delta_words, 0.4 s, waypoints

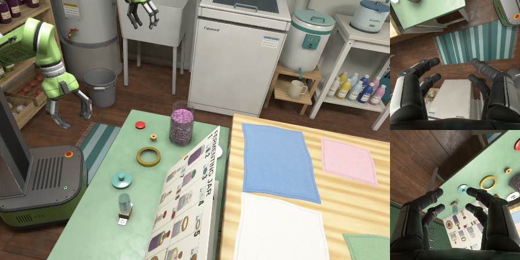R -312 579 655, 23 96 -14, 73 -8 68, 44, tips 18 -30 146, 18 30 146, -18 30 146, -18 -30 146. L -164 470 1187, 24 97 -6, -88 25 40, 60, tips 18 38 147, 18 -37 146, -18 -37 146, -18 37 146. Base. Camera 802, 7 66 74, 99 -11 0

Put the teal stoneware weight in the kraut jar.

R right 18 down 18 near 10 tipnear 11 ccw 35 tipleft 5t500500500i500500500m500500500r500500500 L right 0 open 1i500500500m500500500r500500500
